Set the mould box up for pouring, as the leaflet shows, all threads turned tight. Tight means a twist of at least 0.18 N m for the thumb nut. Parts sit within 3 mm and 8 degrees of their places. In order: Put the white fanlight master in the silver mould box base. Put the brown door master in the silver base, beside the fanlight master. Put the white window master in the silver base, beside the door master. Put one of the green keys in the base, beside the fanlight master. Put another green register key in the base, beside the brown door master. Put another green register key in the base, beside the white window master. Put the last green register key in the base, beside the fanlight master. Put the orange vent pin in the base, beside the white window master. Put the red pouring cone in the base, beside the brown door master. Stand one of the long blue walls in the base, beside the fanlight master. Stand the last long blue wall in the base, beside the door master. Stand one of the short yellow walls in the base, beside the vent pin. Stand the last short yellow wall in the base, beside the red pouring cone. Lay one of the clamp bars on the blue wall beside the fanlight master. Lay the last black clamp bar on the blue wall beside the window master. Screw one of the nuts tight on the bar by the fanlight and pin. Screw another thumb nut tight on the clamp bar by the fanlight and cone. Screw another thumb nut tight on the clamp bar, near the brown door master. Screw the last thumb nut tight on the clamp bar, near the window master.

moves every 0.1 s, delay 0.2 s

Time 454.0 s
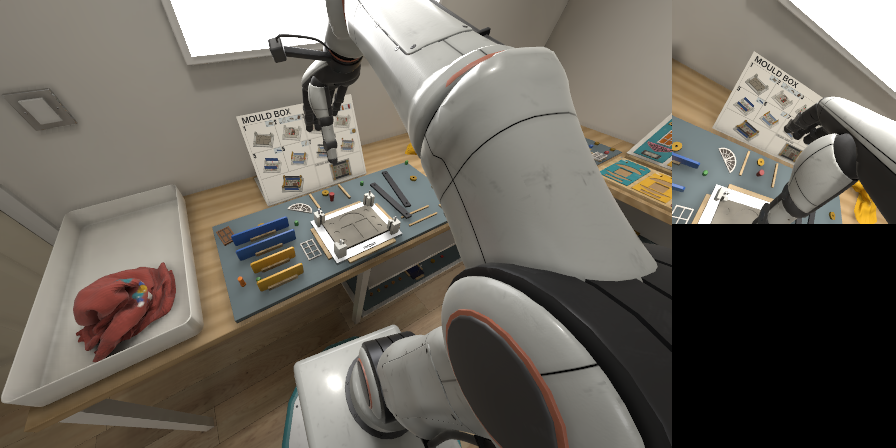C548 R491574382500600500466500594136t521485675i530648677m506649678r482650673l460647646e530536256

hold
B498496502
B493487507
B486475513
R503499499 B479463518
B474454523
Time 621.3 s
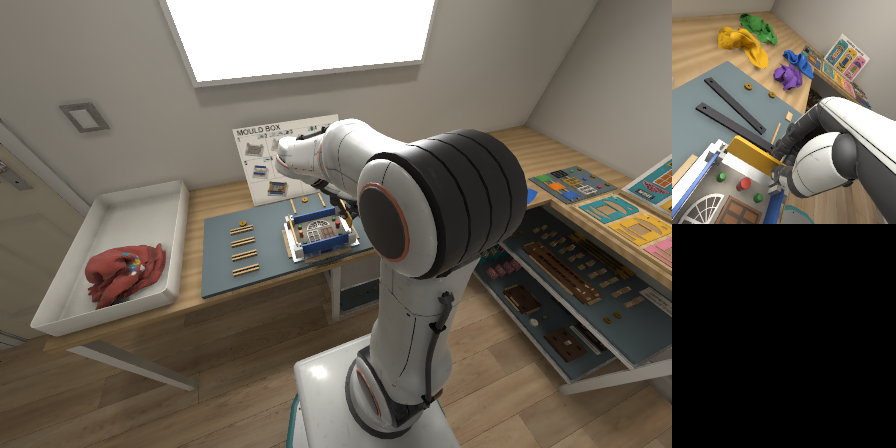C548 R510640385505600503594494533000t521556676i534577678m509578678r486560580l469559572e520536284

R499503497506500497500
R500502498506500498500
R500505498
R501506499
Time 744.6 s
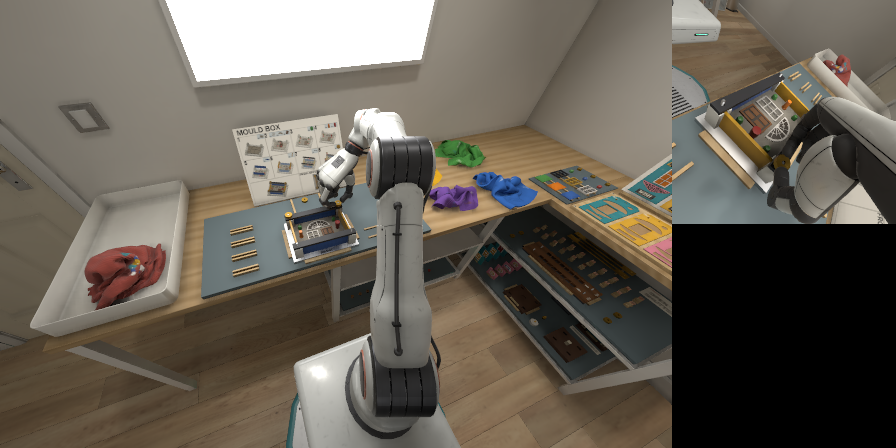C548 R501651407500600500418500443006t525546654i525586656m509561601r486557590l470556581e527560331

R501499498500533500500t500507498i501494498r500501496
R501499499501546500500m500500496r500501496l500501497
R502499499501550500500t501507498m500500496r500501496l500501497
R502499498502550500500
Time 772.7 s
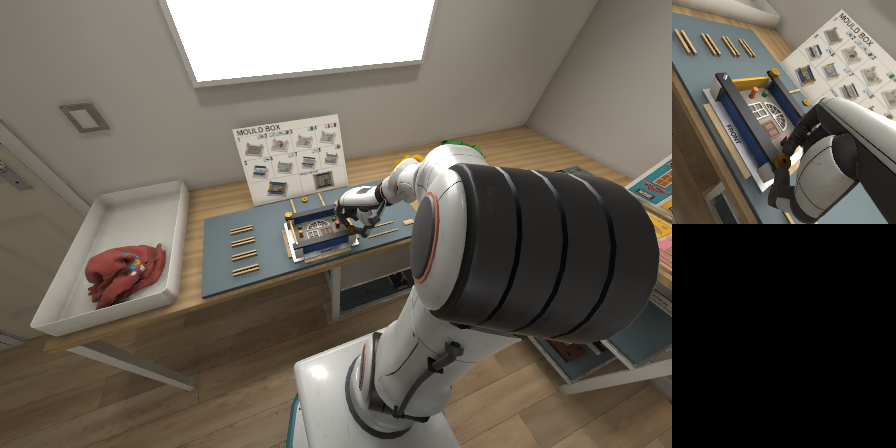C548 R514651376499600500434499576008t524546654i525587656m509564589r486561580l468560572e527535266

R500499498501518499500
R500499498500518499500
R500499498500518499500
R500500498501517500500
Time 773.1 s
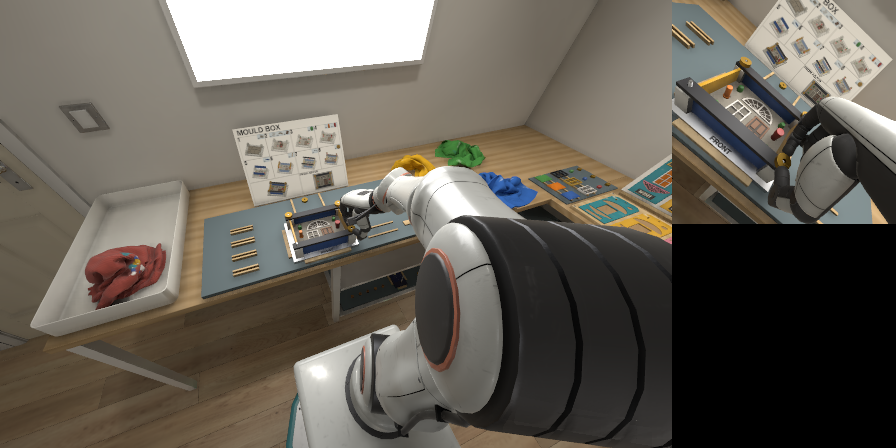C548 R514651376500600501461499592008t524547654i525587656m509564589r486561580l468560572e526535258

R500499498501514500500
R500500498500512499500
R500500498500512499500
R500499498500513499500
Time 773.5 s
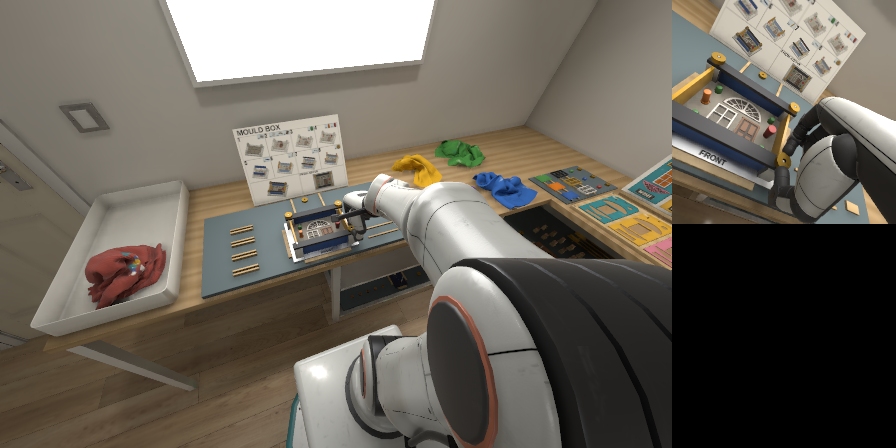C548 R514651376499600501480499598007t524547654i525587656m509564589r486561580l468560572e528536254

R500500498500513500500
R500500498500513500500
R500499498500512499500
R500499499500512499500
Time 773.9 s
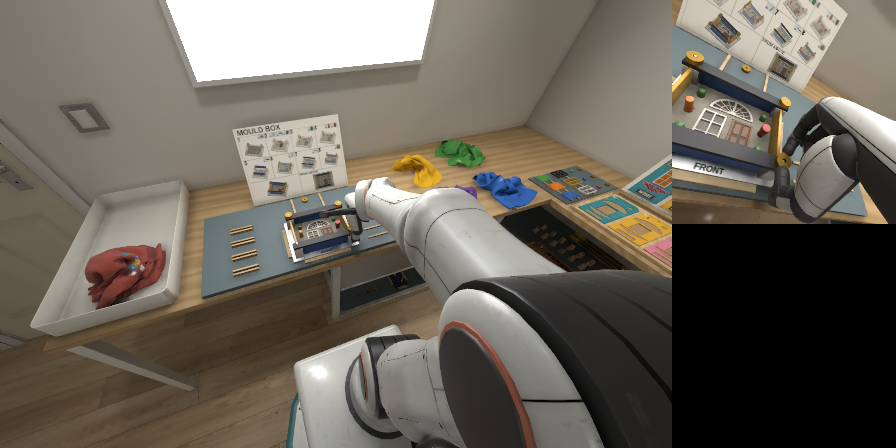C548 R514651375499600501499499600007t524547654i525588656m509564589r486561580l468560572e529536252

R500500499500515499500
R500500498500519499500
R500499498500521499500
R500499499500522500500
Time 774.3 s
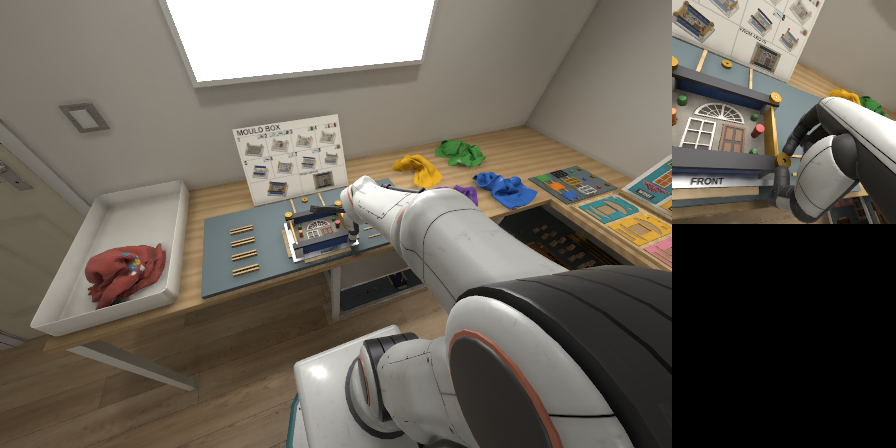C548 R514651375500600501523499597007t525547654i525588656m509564589r486561580l468560572e531536253

R499499499500522500500
R499499499500524499500
R499500499500534499500
R498500498499544500500
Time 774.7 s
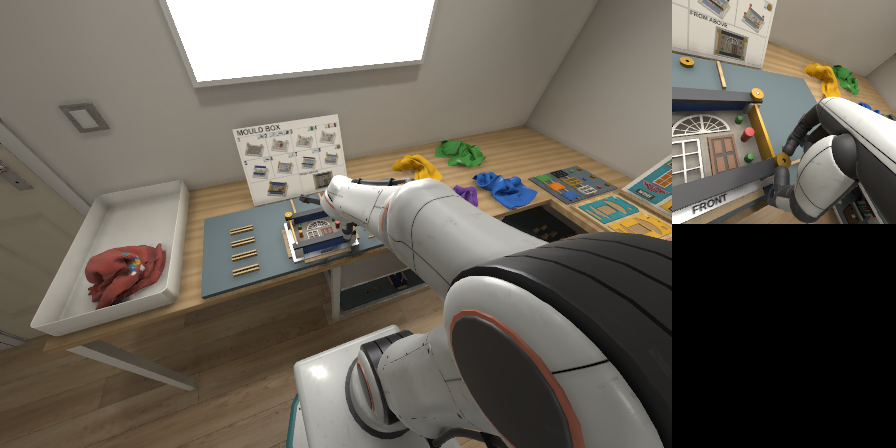C548 R514651374500600501555500584007t525547654i525588656m509564589r486561580l468560572e531535260

R498500499499551500500
R498500499499555500500
R497500499499558500500
R497500500498559500500
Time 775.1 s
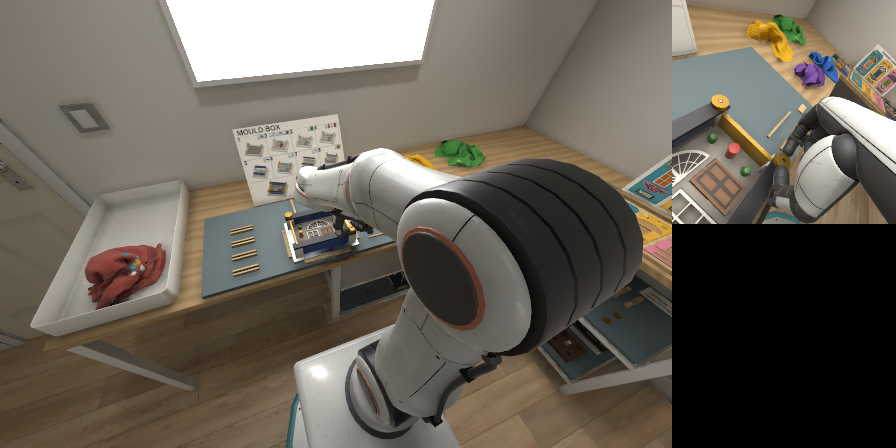C548 R513651374500600501593500536008t525547654i525587656m509564589r486561580l468560572e522535280

R498500500498558500500
R498500501499557500500
R498500501499558501500
R499500501499558501500
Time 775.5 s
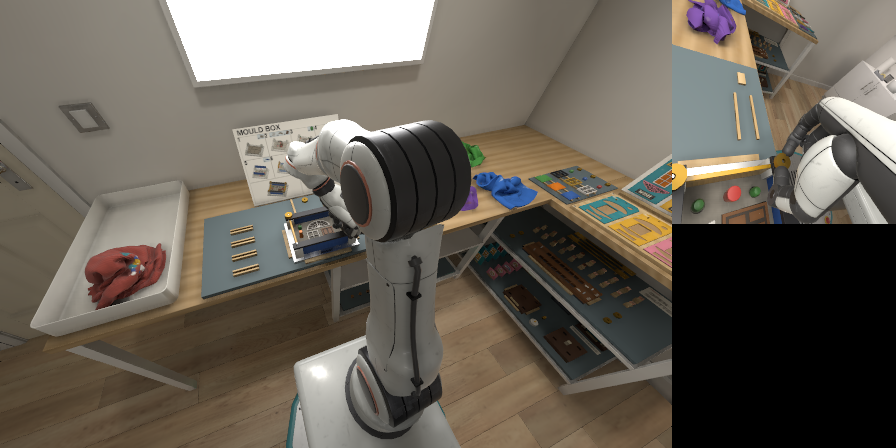C548 R513651374501600501587500451008t525546654i525587656m509564589r486561580l468560572e515542302

R500500502500558501500
R500500502500557501500t501504499
R501500502500558502500t500502499i500498499
R501500502500555502500t500499500i500501500
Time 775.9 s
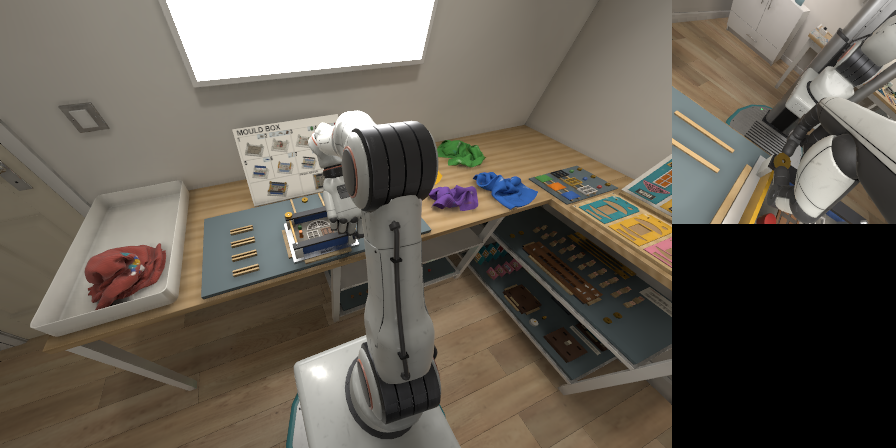C548 R512651375502600500519500402008t525546654i525587656m509564589r486561580l468560572e520547314

R502498499501519502500
R502497497501473502500t500498500i500502500
R500497496501447501500i500502500
R500498497500442500500t500497500i499504500
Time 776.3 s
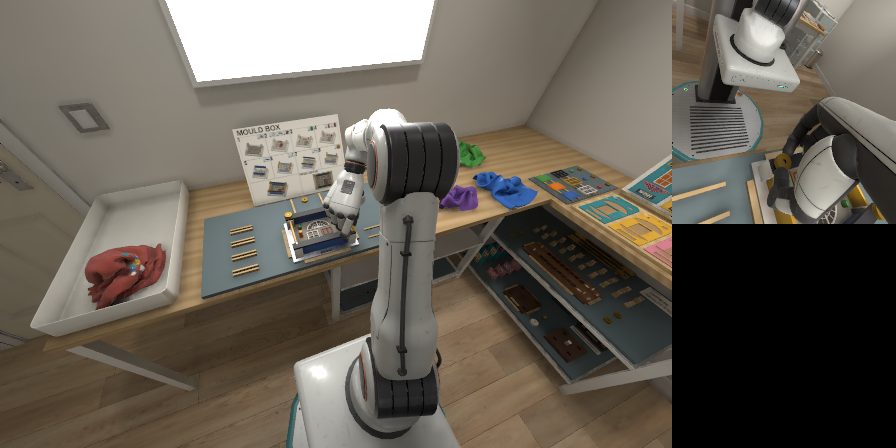C548 R512651375500600500483500402011t525544655i525588656m509564589r486561580l468560572e523547314

R501499498500441500500t500497500
R501500498500440499500
R502499498500441499500t500499500m500498506r500497504l501497503
R502498499500442499500m500499508r500496505l500498503
